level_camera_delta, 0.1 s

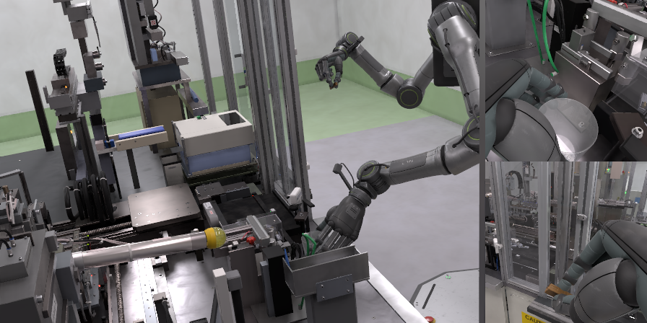R 280 506 2183, -4 75 -66, -86 -37 -36, 0, tips 18 44 148, 19 66 149, 8 54 75, -12 51 67, -26 50 61. L 95 767 1419, -69 70 16, 22 0 97, 97, tips 18 -1 148, 25 -119 150, 5 -113 149, -15 -114 145, -33 -114 127. Camera 760, -5 33 94, 99 13 0

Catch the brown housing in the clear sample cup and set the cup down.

R500500500t502514495i502486495m500500500r500500500l500500500 L499501501500500500501t499502500i500503500m500500500r500500500l500500500
